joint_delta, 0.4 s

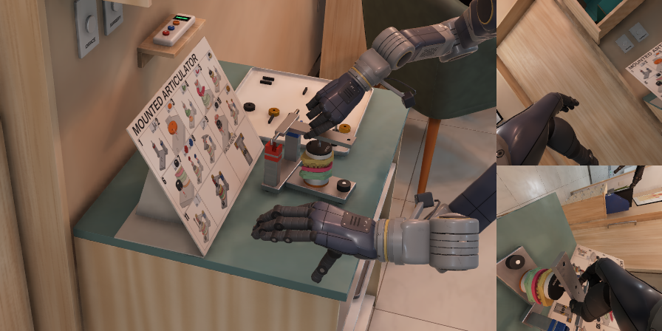R joints 78 51 -102 125 30 -56 -26, 454 -173 144, 57 -28 -78, 43 90 0, 16, tips 14 25 124, 15 68 125, 6 45 63, -10 43 56, -22 42 51. L joints 10 39 49 101 45 -94 -57, 532 386 278, 65 -17 -74, -72 19 -67, 96, tips 15 12 123, 21 -106 124, 4 -106 125, -13 -107 122, -28 -104 102. Torso joints 559. Base. Camera 618 1324 1054, -2 -83 -56, -100 0 3

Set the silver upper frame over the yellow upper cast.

R517501492498513522491485t501521494i503478493m500499500r500500500l500500500 B500500500
